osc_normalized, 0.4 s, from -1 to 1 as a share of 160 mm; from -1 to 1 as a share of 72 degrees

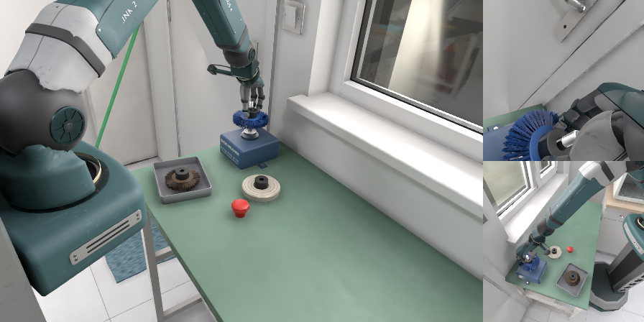R 701 110 159, 0 0 -100, 99 15 0, 30, tips 15 23 124, 21 68 125, 3 68 125. Camera -122 -455 625, 68 49 -55, 60 -80 3

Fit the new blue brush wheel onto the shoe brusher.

[-0.001, 0.001, -0.158, 0.000, 0.000, 0.000, 0.69, 0.000, 0.000, 0.000, 0.000, 0.000, 0.000, 0.000, 0.000, 0.000]
